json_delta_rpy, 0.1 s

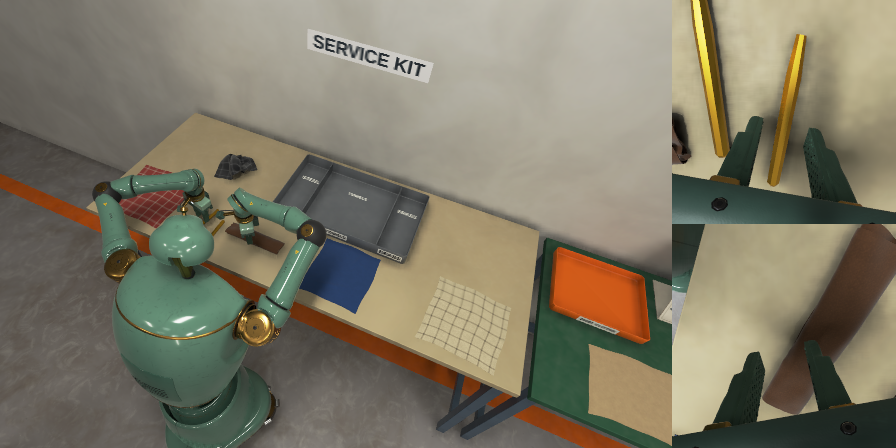R 466 9 87, 2 0 -100, 79 62 2, 36. L 499 248 46, 0 0 -100, 25 97 0, 37. Base. Camera -242 -561 1287, 59 19 -78, 38 -92 7

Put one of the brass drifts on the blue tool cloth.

{"right": {"position": {"x": -1.0, "y": -1.0, "z": 0.7}, "rotation": {"roll": -0.2, "pitch": 0.8, "yaw": 2.6}}, "left": {"position": {"x": 2.5, "y": 0.3, "z": -3.6}, "rotation": {"roll": 0.0, "pitch": 0.0, "yaw": 1.3}}}
